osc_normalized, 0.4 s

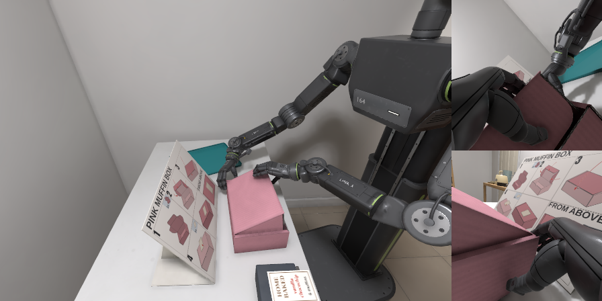R 554 -178 56, -2 66 -75, 87 38 32, 59, tips 12 4 105, 17 76 105, 3 75 105, -11 75 102, -23 76 91. L 442 -102 136, 45 -35 -82, -65 50 -57, 59, tips 13 -4 104, 18 -76 106, 3 -75 105, -10 -75 102, -23 -76 91. Base. Camera 722 469 661, -19 -82 -54, -97 25 -4

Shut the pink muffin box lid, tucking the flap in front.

[-0.002, 0.001, 0.002, 0.000, 0.000, 0.000, -0.42, 0.000, 0.000, 0.000, 0.004, -0.006, -0.002, 0.000, 0.000, 0.000, 0.000, 0.000, 0.000, 0.000, 0.000, 0.000, -0.002, 0.002, -0.008, -0.010, -0.006, 0.000, -0.07, 0.000, 0.000, 0.000, -0.001, 0.006, 0.001, 0.000, 0.000, 0.000, 0.000, 0.000, 0.000, 0.000, 0.000, 0.000, 0.000, 0.000, 0.000]
